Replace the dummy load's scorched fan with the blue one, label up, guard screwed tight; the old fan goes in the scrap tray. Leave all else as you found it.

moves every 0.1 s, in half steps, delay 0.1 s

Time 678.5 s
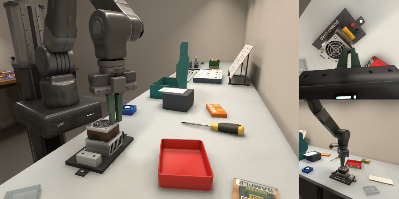C517 R478554371500600500578500563008e444423419

R499500501500384500500
R499500501500384500500
R499500501500382500500
R499500501500382500500
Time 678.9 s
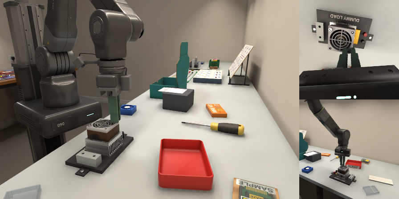C517 R478554371500600500500500600008e444423419

R499500501500382500500
R499500501500382500500
R499500501500382500500
R499500501500382500500
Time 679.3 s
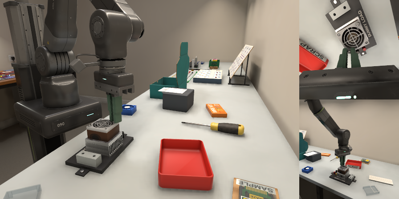C517 R478554371500600500422500562008e444423419

R499500501500382500500
R499500501500382500500
R499500501500382500500
R499500501500390500510
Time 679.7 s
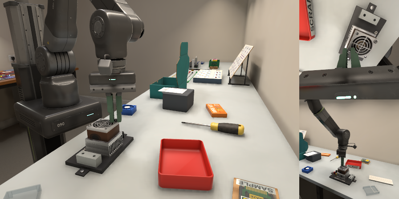C517 R478554371500600500403500477008e444423419

R499500501500426500506
R499500501500468500500
R499500501500496500500
R499498501500516500500
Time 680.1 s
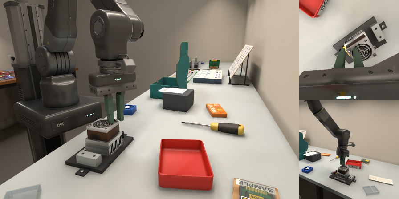C517 R478554371500600500422500437018e444423419

R499498501500556500500
R499498501500596500500
R499500501500614500500
R500500500500616500500
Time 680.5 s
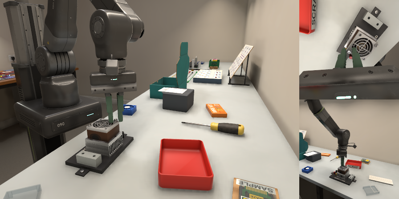C517 R478554371500600500401500484014e444423419

R500498500499616499500
R499498501499616499500
R499498501500616500500
R499500501500618500500
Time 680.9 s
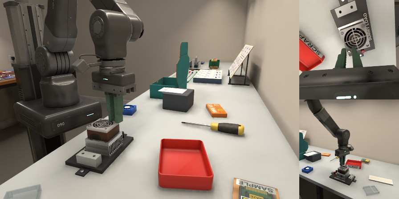C517 R478554371500600500425500566014e444423419

R499500501500618500500
R499498501500616500500
R499498501500616500500
R499500501500616500500
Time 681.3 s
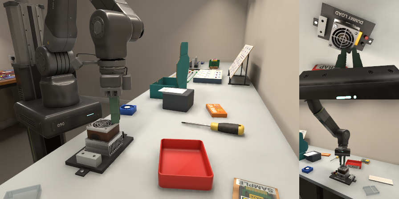C517 R478554371500600500504500600014e444423419

R499500501500616500500
R499498501500618500500
R499498501500618500500
R499498501500616500500
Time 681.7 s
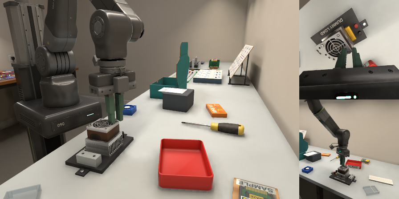C517 R478554371500600500580500560014e444423419

R499500501500616500500
R500500500499616499500
R500500500499616499500
R499498501500616500500
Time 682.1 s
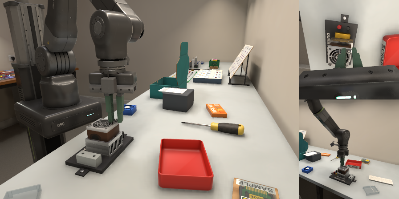C517 R478554371500600500597500476014e444423419

R499498501500618500500
R499498501500618500500
R499500501500616500500
R499500501500616500500
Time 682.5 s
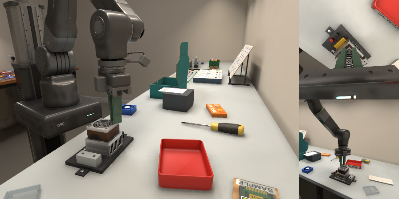C517 R478554371500600500542500409014e444423419

R499498501499616499500
R497498500499610499486
R499498501500574500500
R499500501500534500500
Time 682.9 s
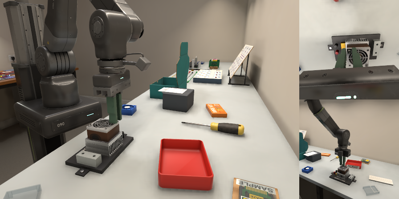C517 R478554371500600500462500408014e444423419

hold
R499500501500502500500
hold
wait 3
R499500501500450500500
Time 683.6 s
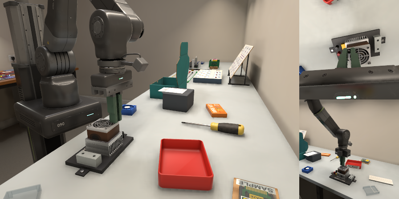C517 R478554371500600500454500411008e444423419

R499500501500400500500
R499500501500384500500
R499500501500384500500
R499500501500382500500
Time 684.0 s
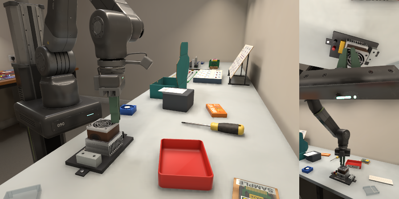C517 R478554371500600500512500401008e444423419

R499500501500382500500
R499500501500382500500
R499500501500382500500
R499500501500382500500
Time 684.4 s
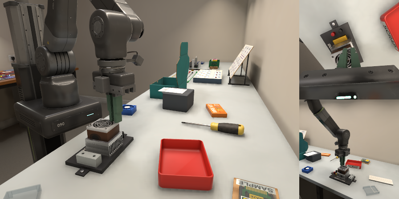C517 R478554371500600500585500447008e444423419

R499500501500382500500
R499500501500382500500
R499500501500382500500
R499500501500382500500
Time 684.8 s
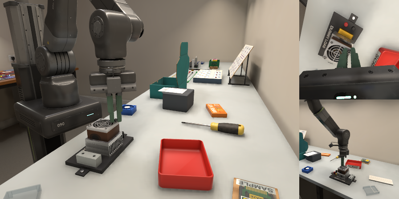C517 R478554371500600500594500534008e444423419

R499500501500382500500
R499500501500384500500
R499500501500384500500
R499500501500382500500
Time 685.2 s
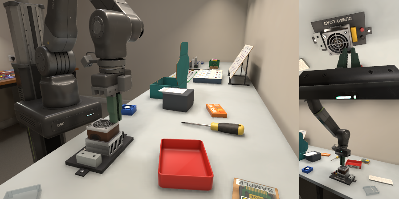C517 R478554371500600500533500594008e444423419

R499500501500382500500
R499500501500382500500
R499500501500382500500
R499500501500382500500
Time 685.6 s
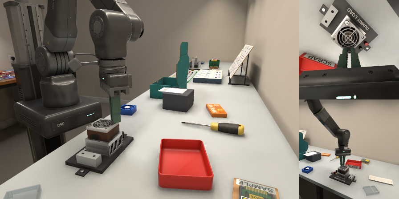C517 R478554371500600500447500585008e444423419

R499500501500382500500
R499500501500382500500
R499500501500382500500
R499500501500382500500
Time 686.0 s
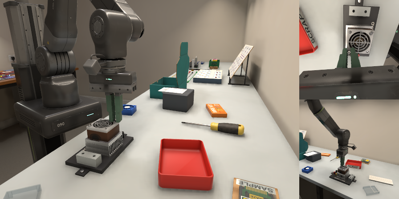C517 R478554371500600500401500511008e444423419

R499500501500390500510
R499500501500426500506
R499500501500468500500
R499500501500496500500
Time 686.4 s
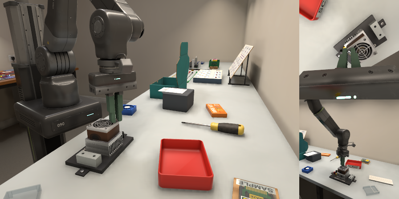C517 R478554371500600500420500440008e444423419

R499500501500514500500
R499500501500554500500
R499500501500592500500
R500498500500608500500
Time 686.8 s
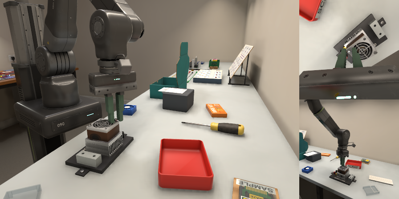C517 R478554371500600500412500453014e444423419

R500498500500612500500
R499498501500612500500
R499500501500612500500
R499500501500612500500
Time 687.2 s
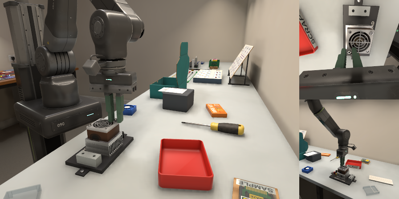C517 R478554371500600500406500534014e444423419

R499498501500610500500
R499498501499610501500
R499500501499612501500
R499500501500612500500
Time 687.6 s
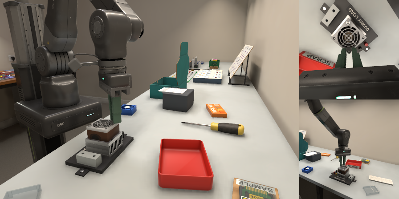C517 R478554371500600500463500593014e444423419

R499498501500610500500
R499498501500610500500
R499498501499612499500
R499500501500612500500
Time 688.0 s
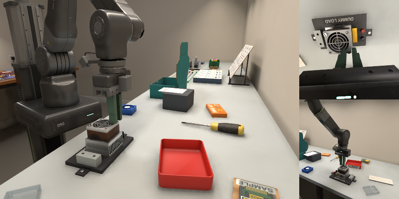C517 R478554371500600500545500589014e444423419

R499500501500612500500
R500500500500612500500
R499498501500610500500
R499498501500610500500
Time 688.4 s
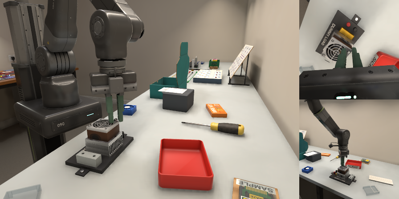C517 R478554371500600500597500525014e444423419

R499498501500612500500
R499500501500612500500
R499500501499612499500
R499498501499612499500
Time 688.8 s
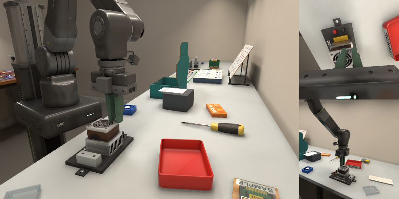C517 R478554371500600500583500444014e444423419

R499498501500610500500
R499500499500610500500
R499500499500604500486
R499498501500570500500
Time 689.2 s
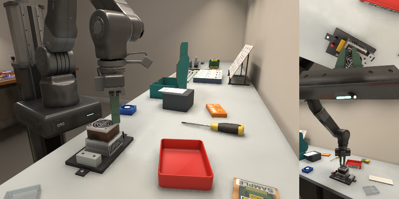C517 R478554371500600500513500401014e444423419

R499498501500532500500
R499498501500512500500
hold
hold
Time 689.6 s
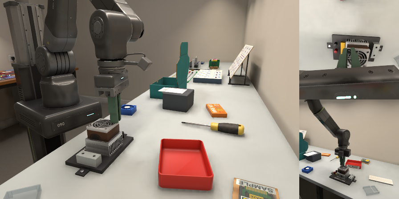C517 R478554371500600500479500402008e444423419

hold
hold
R499498501500454500500
R499498501500410500500
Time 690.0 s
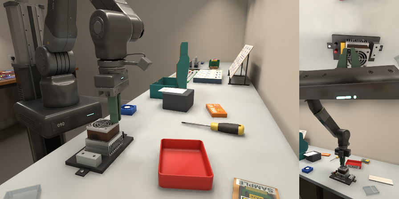C517 R478554371500600500483500401008e444423419

R499498501500396500500
R499498501500396500500
R499498501500394500500
R499500501500394500500
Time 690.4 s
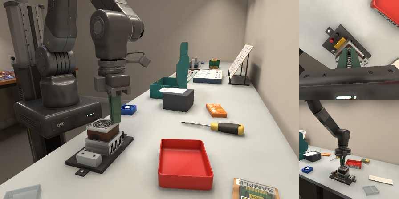C517 R478554371500600500558500419008e444423419

R499500501500396500500
R499500501500396500500
R499500501500394500500
R499500501500394500500
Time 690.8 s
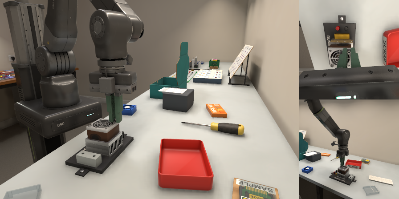C517 R478554371500600500599500485008e444423419

R499500501500394500500
R499500501500394500500
R499500501500396500500
R499500501500396500500
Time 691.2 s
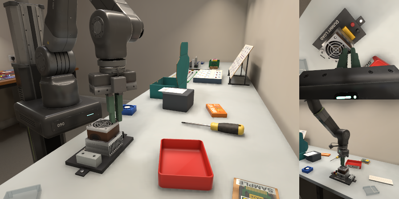C517 R478554371500600500579500561008e444423419

R499500501500394500500
R499500501500394500500
R499500501500396500500
R499500501500396500500
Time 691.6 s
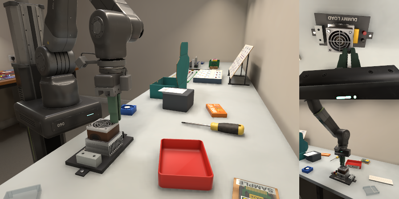C517 R478554371500600500511500599008e444423419

R499500501500394500500
R499500501500394500500
R499500501500394500500
R499500501500394500500
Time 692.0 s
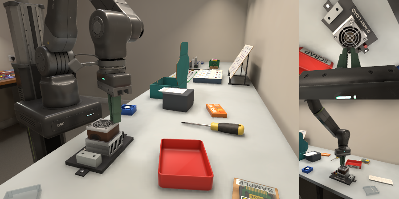C517 R478554371500600500436500577008e444423419

R499500501500396500500
R499500501500396500500
R499500501500394500500
R499500501500394500500
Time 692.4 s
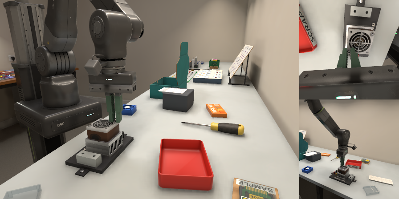C517 R478554371500600500400500508008e444423419

R499500501500394500500
R499500501500402500500
R499496501500440500500
R499494501500480500500
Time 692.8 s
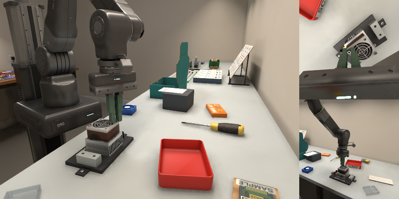C517 R478554371500600500421500439008e444423419

R499492501
hold
R500496500
hold
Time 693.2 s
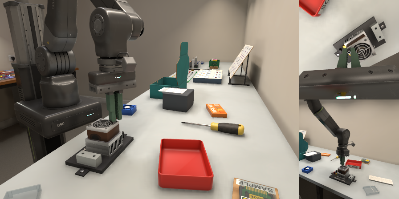C517 R478553371499600500423500436008e444423420

hold
hold
R499488501
R499474501
R499458501
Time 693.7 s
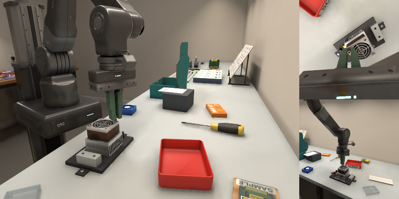C517 R478551371499600500423500436008e443423420

R497448500500502500500
R492452488500520500500
R485466475500544500500
R479482458500572500500
